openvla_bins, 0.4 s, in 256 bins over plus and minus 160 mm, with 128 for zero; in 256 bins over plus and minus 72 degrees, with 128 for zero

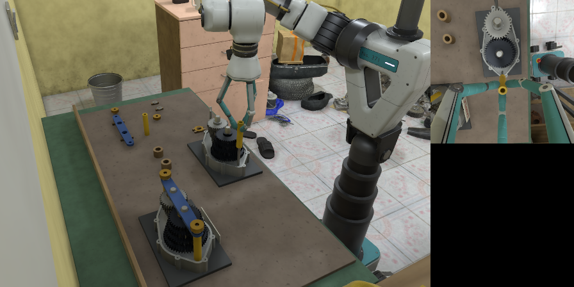R 67 -48 984, -1 81 58, 99 9 -10, 12, tips 0 -11 199, 12 7 199, -11 6 199. Base. Camera 1563, 1 -82 -57

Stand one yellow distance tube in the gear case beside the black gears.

128 158 149 128 128 128 0 128 128 128 128 128 128 128 128 128 128 128 128
